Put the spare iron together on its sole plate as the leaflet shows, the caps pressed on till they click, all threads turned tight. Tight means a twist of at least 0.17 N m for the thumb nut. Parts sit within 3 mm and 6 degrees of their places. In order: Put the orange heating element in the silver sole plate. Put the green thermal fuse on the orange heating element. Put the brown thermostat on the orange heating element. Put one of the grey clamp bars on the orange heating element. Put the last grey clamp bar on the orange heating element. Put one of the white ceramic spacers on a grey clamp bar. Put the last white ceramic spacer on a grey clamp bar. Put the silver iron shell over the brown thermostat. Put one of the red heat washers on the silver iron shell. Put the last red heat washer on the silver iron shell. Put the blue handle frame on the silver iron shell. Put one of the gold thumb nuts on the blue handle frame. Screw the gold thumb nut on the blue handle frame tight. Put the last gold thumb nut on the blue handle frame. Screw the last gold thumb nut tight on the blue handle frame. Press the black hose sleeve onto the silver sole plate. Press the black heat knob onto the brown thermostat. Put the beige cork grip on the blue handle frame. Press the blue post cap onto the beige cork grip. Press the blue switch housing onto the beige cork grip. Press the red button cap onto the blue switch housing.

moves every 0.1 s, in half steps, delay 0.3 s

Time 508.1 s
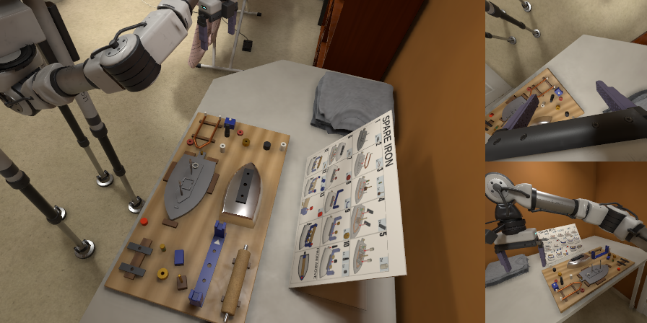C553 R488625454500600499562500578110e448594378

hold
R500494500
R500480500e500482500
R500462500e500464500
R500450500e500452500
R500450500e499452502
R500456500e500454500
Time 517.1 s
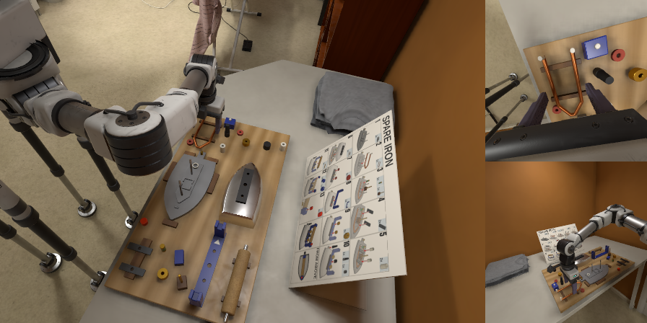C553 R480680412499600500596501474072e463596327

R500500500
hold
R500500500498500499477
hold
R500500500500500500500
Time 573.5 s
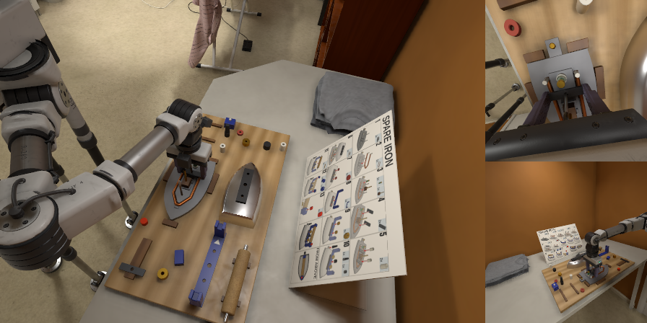C553 R473681370500600499596500473061e426610293

hold
hold
R500498497499500502503
R498484493
R495468486500500500500
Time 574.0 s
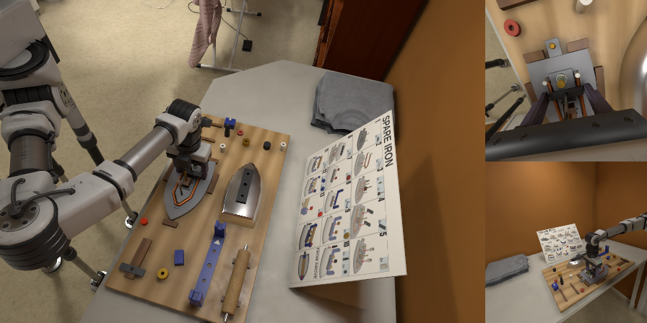C553 R473681370500600499596499473071e426610293

R485456464
R475454436
R468460416
R464470408
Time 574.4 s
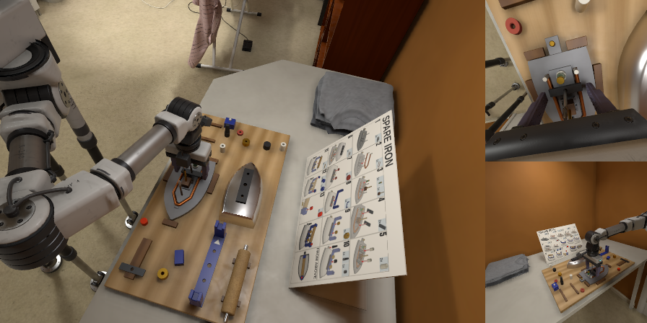C553 R473678368500600499596500473074e425608293

R462478407e380504480
R461484406e384512488
R462490404e386512495
R463494402
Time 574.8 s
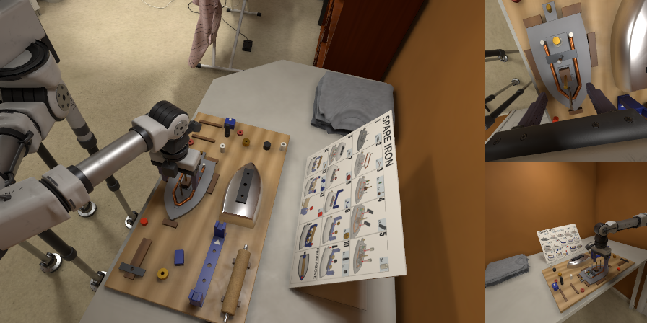C553 R467670353500600499596500473074e405605288

R462498404
R460500403500500500500
R460504403
R462508404
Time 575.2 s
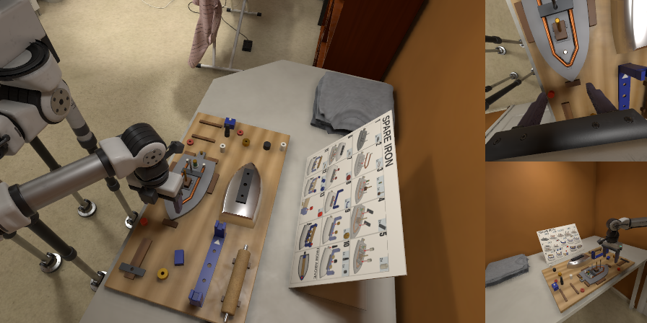C553 R459667334500600499596500473074e381607287

R466512409
R468518416
R476520439
R485520464
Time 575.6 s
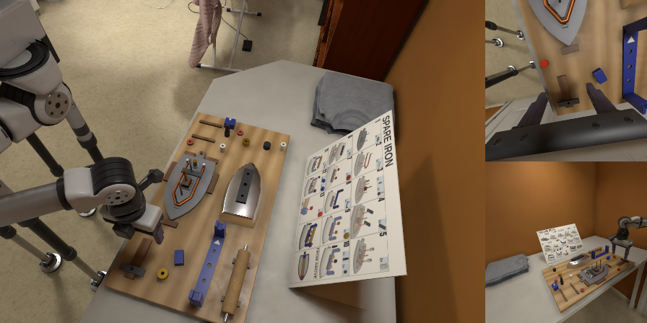C553 R451668314500600500596500473074e363610290

R495514486
hold
hold
hold
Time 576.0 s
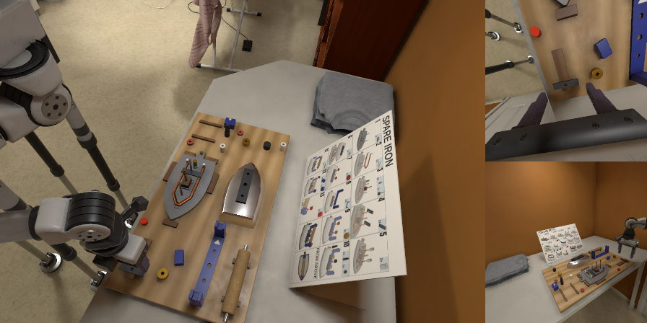C553 R446672301500600500596500473074e355612293

R500500500500498500500
hold
hold
R500510500
R499522502
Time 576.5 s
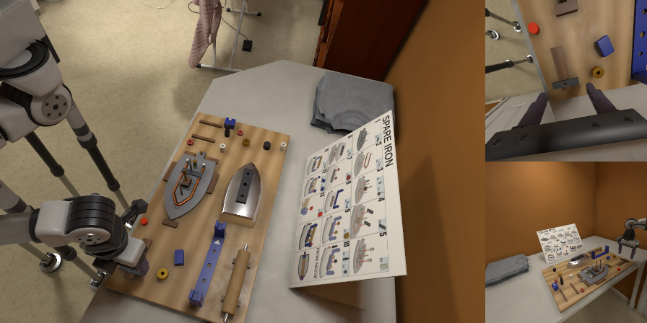C553 R446673301500600500596500474074e355613293

R500540503
R500550503
R500544500
R500530500
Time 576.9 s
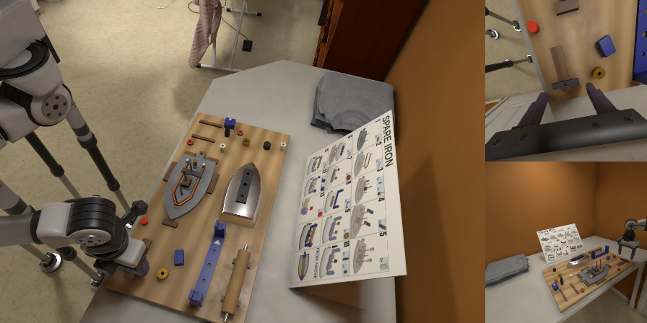C553 R446675301500600500597500474074e355614293

hold
hold
R500500500
hold
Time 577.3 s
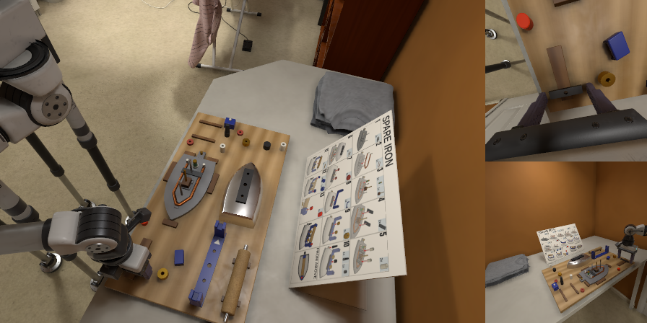C553 R445683301500600500597500474074e355618293

R500500500502500501477
hold
R500500500
hold
hold
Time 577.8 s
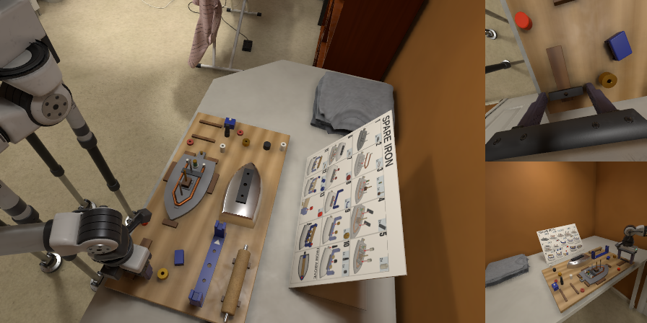C553 R446684301500600501597500474073e356618293

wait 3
R500484503
R504464511
R515446536
R529440564e538474486
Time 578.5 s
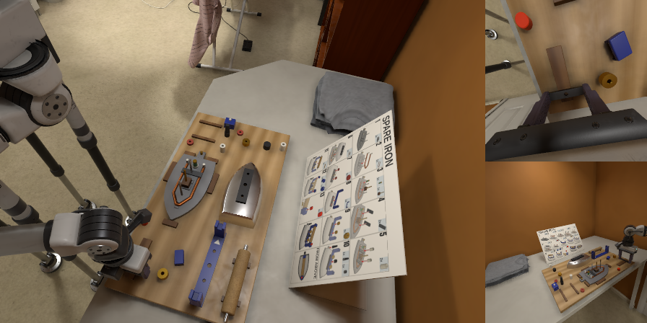C553 R445684301500600501597501474061e356618293

R538444583e559476482
R542450591
R542456597500500500500
R544460598
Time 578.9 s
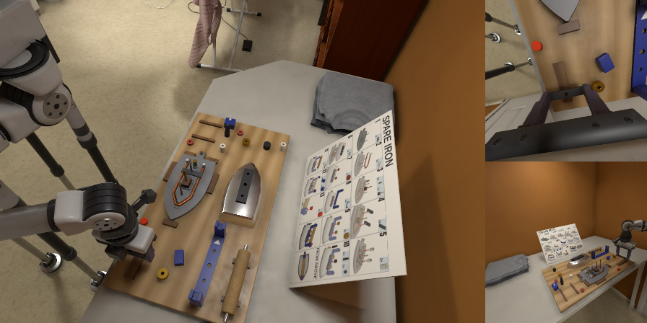C553 R449673310500600500597500474061e360613291

R544464598
R544468598
R542476597
R539486592
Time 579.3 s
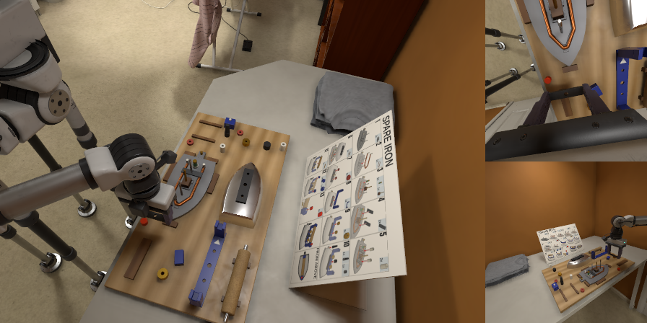C553 R458664329499600499597500474061e376607288

R530500567
R519510542
R508510519
hold
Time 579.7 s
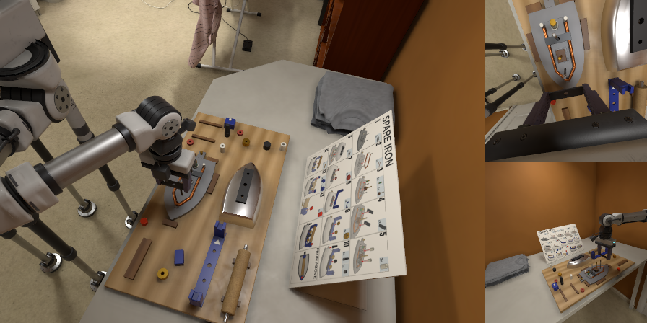C553 R467660348499600499597500474061e397601288

R500500500
hold
hold
hold
R500502500
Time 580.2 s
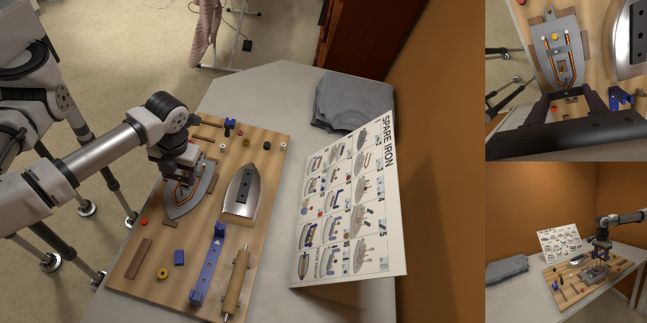C553 R468661352500600500597500474061e404601288

R500506500
R500508500
R500510500
R500510500
R499510502500498500500
R499510502
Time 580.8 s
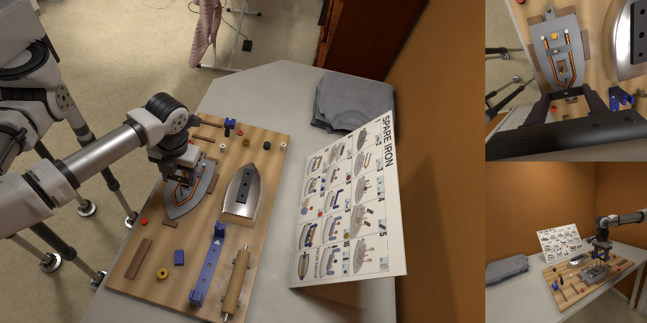C553 R468662352500600500597500474061e404601288

R500508500
hold
hold
hold
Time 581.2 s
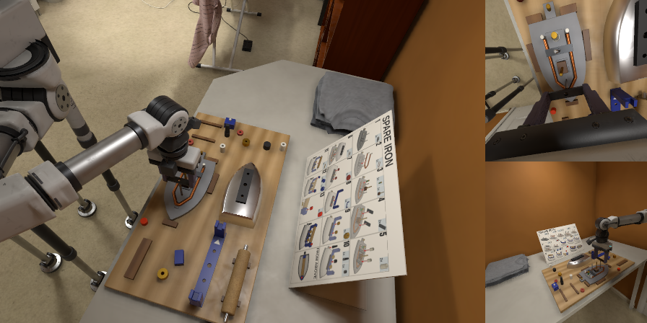C553 R468664352500600500597500475061e404602288

R500506500
R500516500
R500530500
R500540500
R500546500
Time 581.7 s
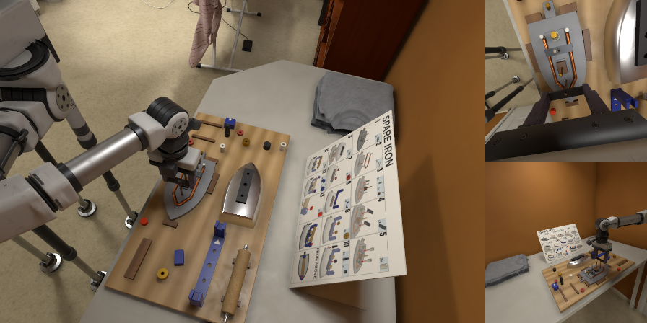C553 R468665352500600500597500475061e404602288

R500546500
R500542500
R500534500
R500524500
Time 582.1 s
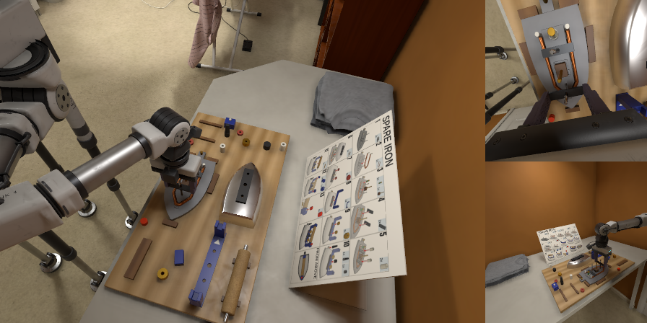C553 R468673352499600500597500475061e405606288

R500516500
hold
hold
R500502500498500499510
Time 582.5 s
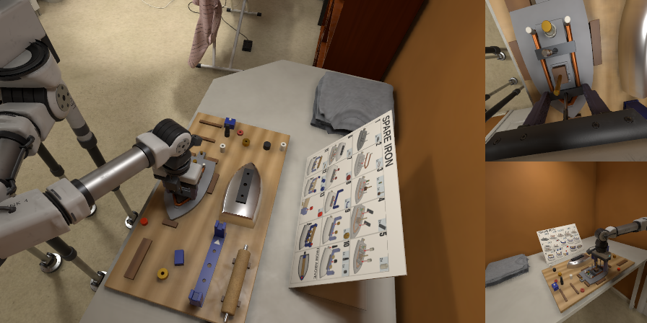C553 R468680352500600500597500475061e406609287

R500502500498500499509
hold
hold
hold
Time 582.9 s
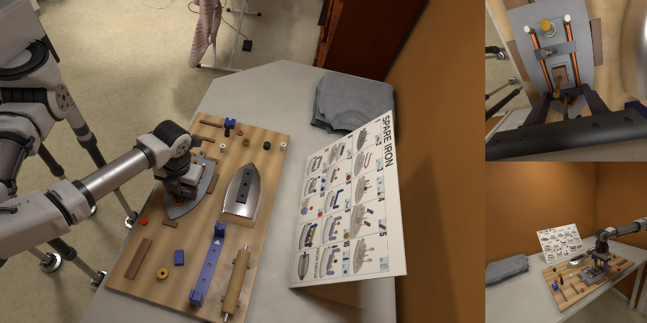C553 R468681352500600499597500475061e406609287

R500500500
R500498500
R500484500
R502464501
R504438505
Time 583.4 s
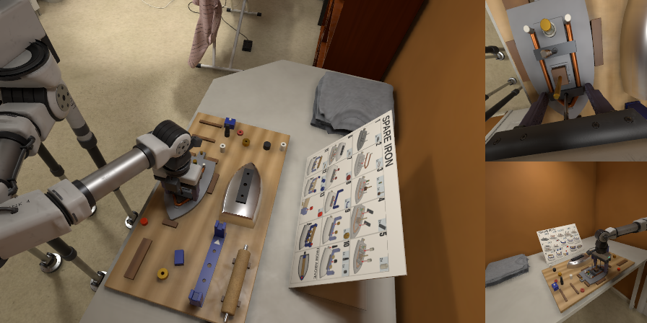C553 R468681352500600499597500475070e406609287

R506416509502500501460
R512406521
R518408533
R529424552
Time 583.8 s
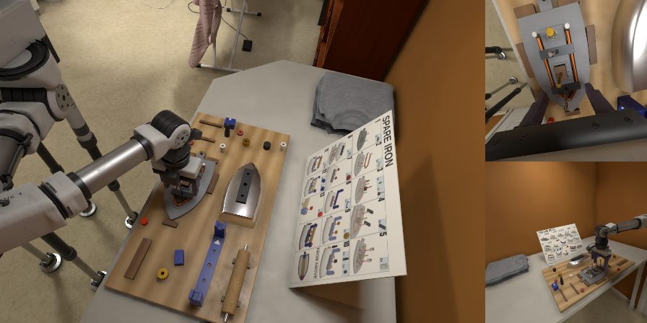C553 R469672353500600499597500475070e406606288

R538442566
R546472579500502500500
R551498586e602490544
R550524587
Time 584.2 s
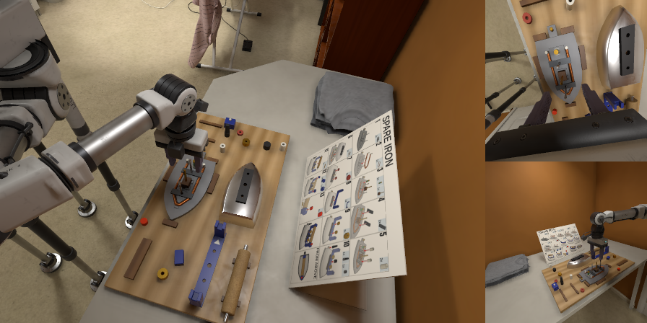C553 R473655360500600500597500475052e412597291

R548538583
R544550578
R543556572
R540560567
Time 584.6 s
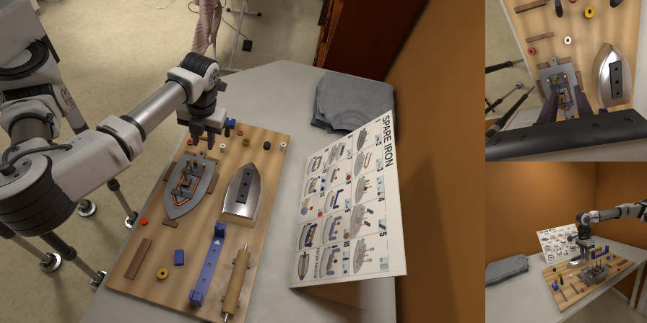C553 R483655377499600499597500474030e432593300

R534558558
R524550541
R513536522
R506518509
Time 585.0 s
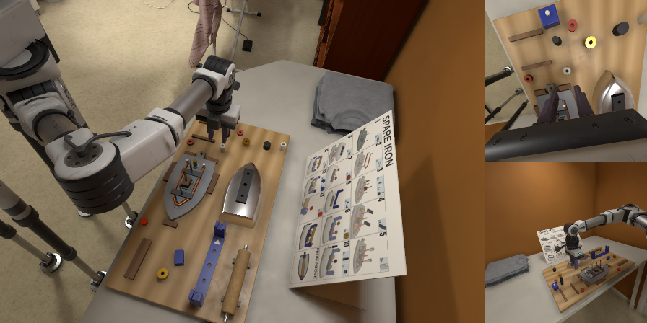C553 R492667392499600499597500474030e449597311

R502506504
hold
hold
hold
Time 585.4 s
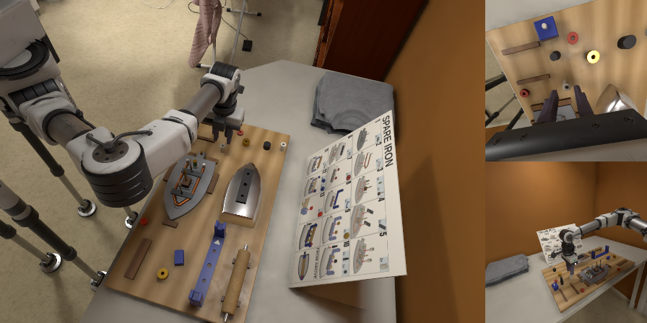C553 R494673396500600499597500474030e456601316

R500510500
R501520498
R501534498
R501542498
R500538500
R500528500
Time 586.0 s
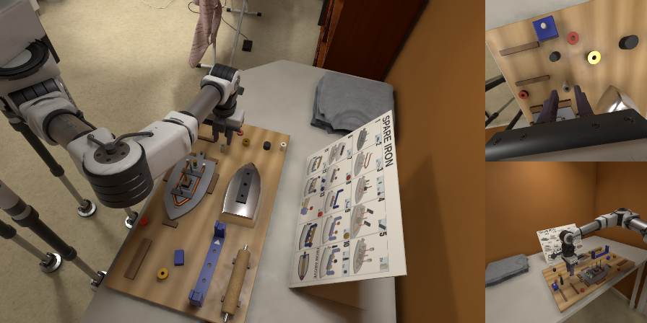C553 R494675396500600499597500474030e456602316

hold
R500504500
hold
hold
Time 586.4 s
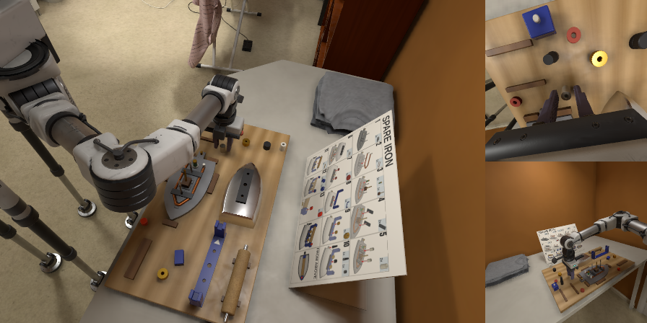C553 R494682396500600499597500474030e457605316

R500500500500502500478
hold
hold
hold
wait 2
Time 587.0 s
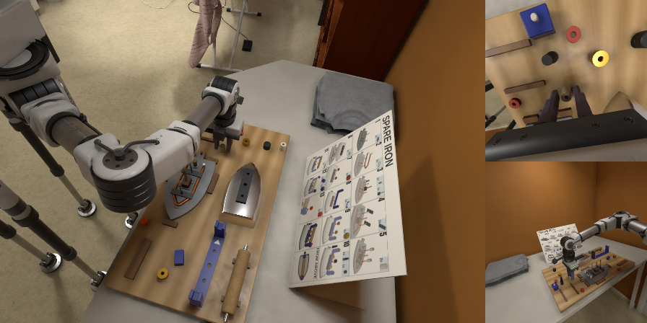C553 R494683396500600499596500473021e457606316

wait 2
R500484497
R496466495
R484444481
R471430466
R460428450
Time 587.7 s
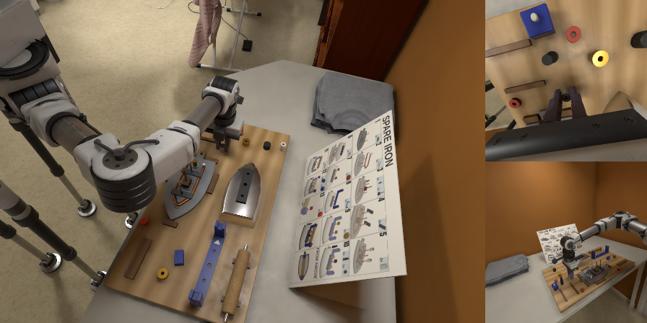C553 R494682396500600499596500473017e457605316

R452432441
R448440436
R446446435
R445458434
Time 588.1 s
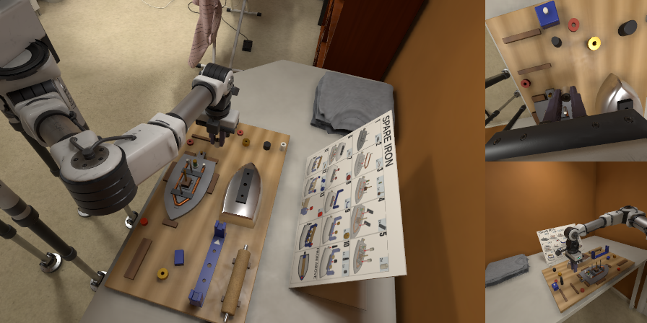C553 R489669390500600500596500473017e449598310

R448472436
R462494451
R479512472502498501500
R493514490
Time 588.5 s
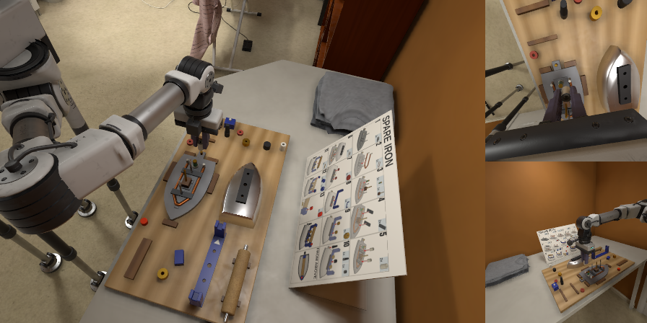C553 R478658377500600500596500473017e431593300

R497506498500500500500
R500500500
hold
hold
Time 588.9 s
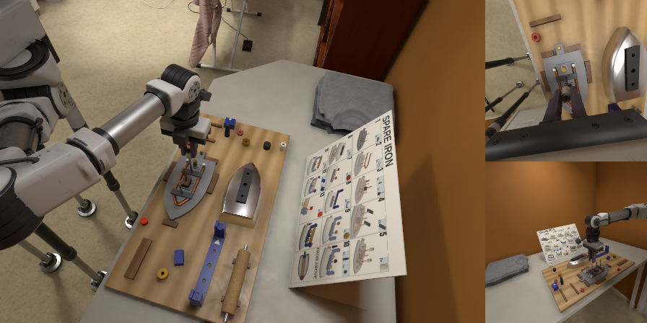C553 R473658370500600501597500474017e422594295

hold
hold
R500502500
R500504500
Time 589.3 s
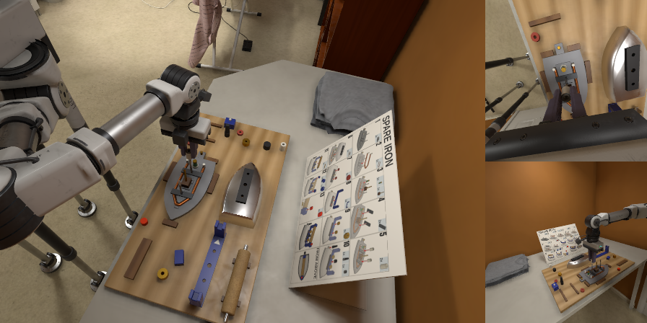C553 R473658370500600500596500474017e422594295

R500506500
R500508500
R501510498
R500510500
R500510500
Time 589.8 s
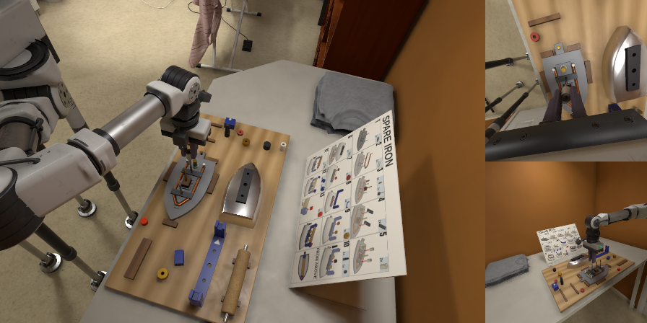C553 R473659370500600500596500474017e422594295

R500510500
hold
hold
hold
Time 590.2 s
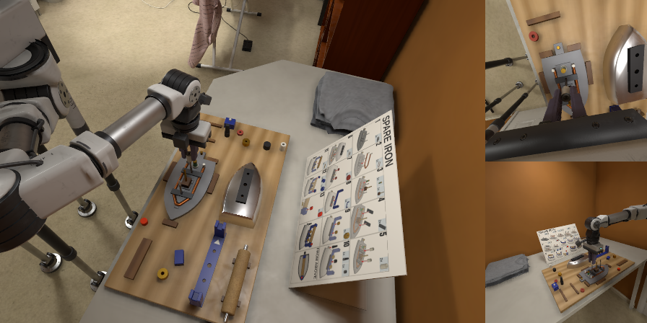C553 R473661370500600500597500474017e422595295

R500506500
R500516500
R500528500
R500536500
R500542500e508524499
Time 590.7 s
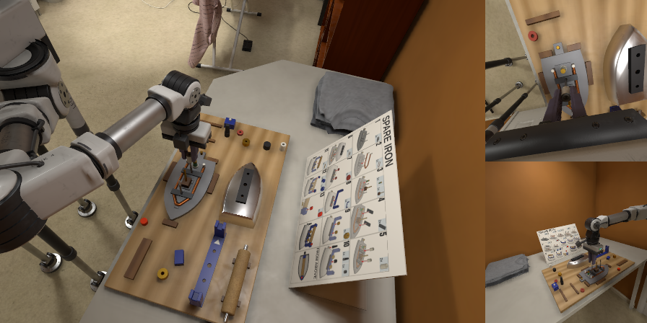C553 R473662370500600500596500474017e423596295

R500542500e508524499
R500538500e507524498
R500532500
R502524501
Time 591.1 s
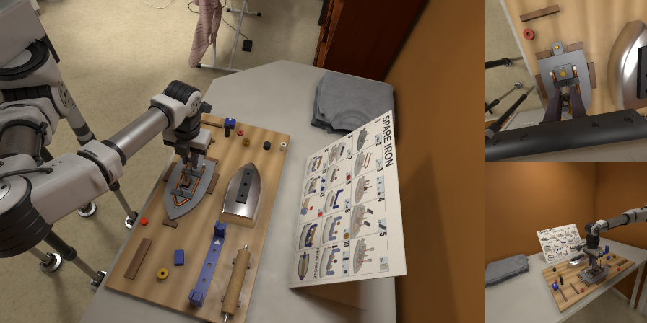C553 R473669370500600500596500474017e424599294

R500514500
R500506500
hold
hold
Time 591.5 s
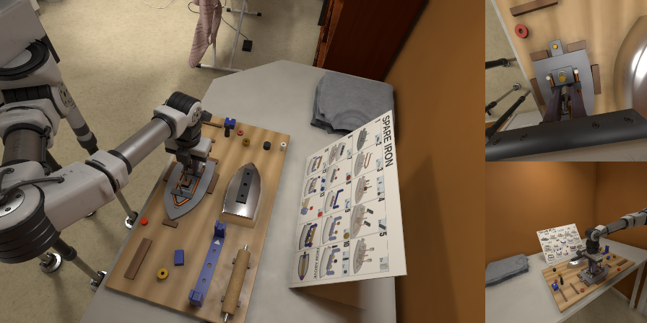C553 R473676370500600500597500474017e425603294

R500502500500500500510
hold
hold
R500500500
R500490500500500500503
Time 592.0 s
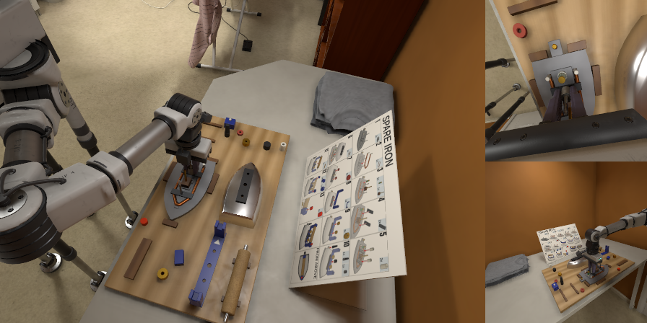C553 R473676370500600500597500474017e425603294

R500474500
R504450501500498500500
R511422506500496500500
R520406510500490500500
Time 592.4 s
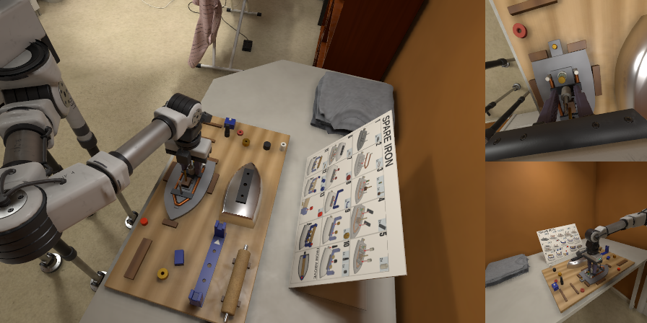C553 R473676370500600500597500474030e425603294

R532404517500484500500
R550414523499474502500
R569430532499466502500
R584452538500460500500
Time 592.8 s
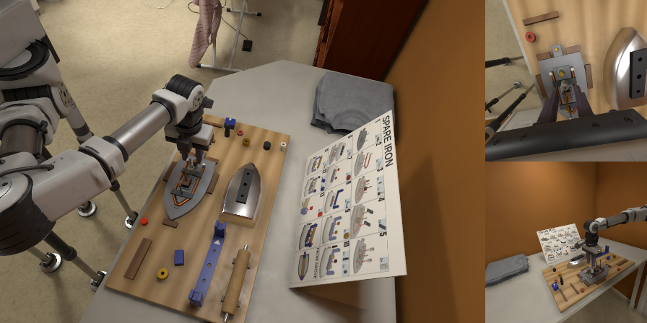C553 R475662371500600500597500477030e425597295

R592476541500456500500
R596496542500454500500
R598512543500454500500
R596524542500454497500
